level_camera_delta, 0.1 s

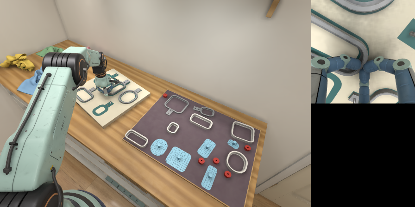R -280 699 742, 3 100 4, -67 5 -74, 3, tips 0 -13 132, 5 6 131, -6 6 130. Base. Camera 1551, 3 72 69, 100 -4 0

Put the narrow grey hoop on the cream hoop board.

R500505500500500500501t500517487i482487480m517487481 B500500500
